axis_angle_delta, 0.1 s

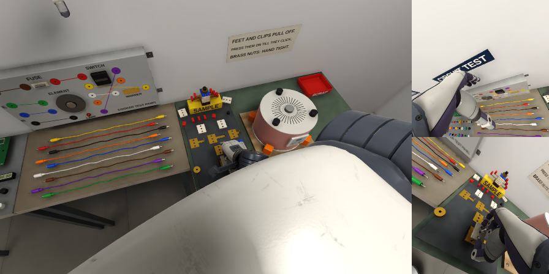R 301 -264 833, 0 2 -100, 95 -31 -1, 23, tips 16 21 106, 16 73 108, 6 45 63, -10 43 56, -22 42 51. L 624 -35 1322, 0 0 -100, -100 0 0, 96, tips 15 12 123, 21 -106 124, 4 -106 125, -13 -107 122, -28 -104 102. Base. Head -34 60. Camera 105 -37 1521, 41 -28 -87, -56 -83 0

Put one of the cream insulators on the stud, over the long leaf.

right position: 0.0 0.0 -0.5; gripper: 0.8; thumb: 0.0 1.4 -0.5; index: 0.2 -1.4 -0.5; middle: 0.0 0.0 0.0; ring: 0.0 0.0 0.0; little: 0.0 0.0 0.0
left position: 0.0 0.0 0.0
base: 0.0 0.0 0.0
head: -0.1 -0.1
